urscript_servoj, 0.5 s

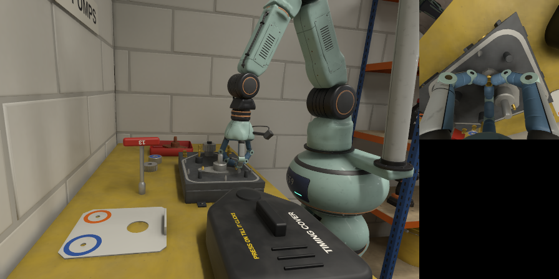R joints -10 15 134 -3 24 -11, 326 62 927, 0 0 -100, 91 42 0, 8, tips 0 -12 131, 10 6 131, -10 6 131. Torso joints 296. Base. Camera 547 748 1161, -18 -96 -21, -98 17 5
servoj([-0.1826, 0.2630, 2.3408, -0.0587, 0.4260, -0.1997])
rq_move(241)
set_thumb([0.000, -0.012, 0.131])
set_index([0.010, 0.006, 0.131])
set_middle([-0.010, 0.006, 0.131])
set_torso([0.296])
set_base([0.000, 0.000, 0.0000])

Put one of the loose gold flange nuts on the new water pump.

servoj([-0.1835, 0.2828, 2.3419, -0.0615, 0.4059, -0.1954])
rq_move(255)
set_thumb([0.000, -0.001, 0.124])
set_index([-0.005, -0.003, 0.119])
set_middle([0.005, -0.003, 0.119])
